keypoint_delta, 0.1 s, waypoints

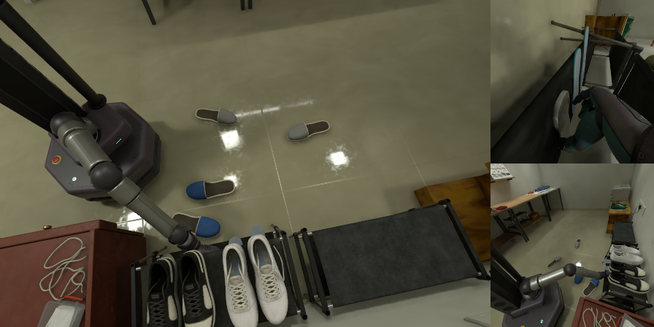R -168 1122 -55, 18 58 -80, 98 0 22, 51, tips 15 2 124, 15 92 125, 6 44 75, -10 40 66, -21 39 60. Base. Camera 1308, -3 93 36, 100 3 0

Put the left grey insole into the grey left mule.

R501512489505499500496499498t500501500i500499500r500499499l500500501 B500500500
